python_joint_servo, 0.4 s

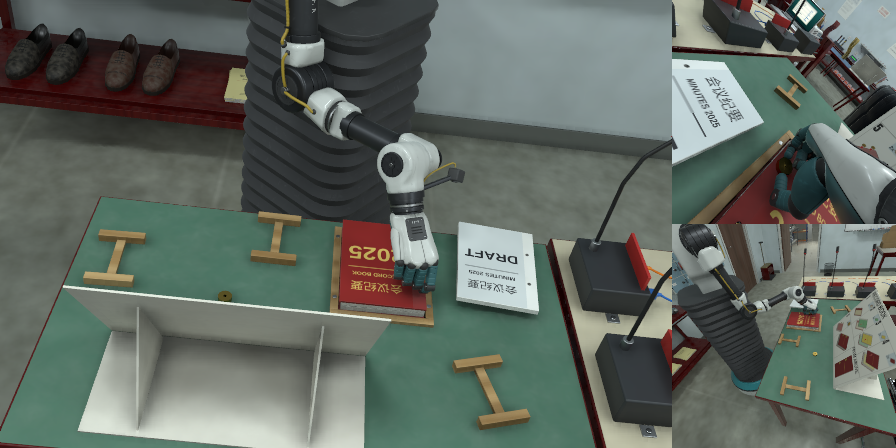R joints 7 8 88 -12 -63 34, 483 -332 24, 1 0 -100, 86 -50 0, 12, tips 17 28 106, 18 66 107, 7 44 74, -10 40 66, -21 39 60. Torso joints 430. Base. Camera 941 -1207 991, -45 60 -66, 74 67 11
arm.servo_j([0.127, 0.139, 1.529, -0.204, -1.093, 0.593])
arm.gripper.move(0.012)
arm.move_thumb(0.017, 0.028, 0.106)
arm.move_index(0.018, 0.066, 0.107)
arm.move_middle(0.007, 0.044, 0.074)
arm.move_ring(-0.010, 0.040, 0.066)
arm.move_little(-0.021, 0.039, 0.060)
torso.move(0.430)
base.move(0.000, 0.000, 0.000)

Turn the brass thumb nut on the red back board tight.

arm.servo_j([0.128, 0.138, 1.527, -0.206, -1.094, 0.597])
arm.gripper.move(0.000)
arm.move_thumb(0.018, 0.033, 0.104)
arm.move_index(0.019, 0.058, 0.105)
arm.move_middle(0.007, 0.044, 0.069)
arm.move_ring(-0.010, 0.040, 0.061)
arm.move_little(-0.020, 0.040, 0.056)
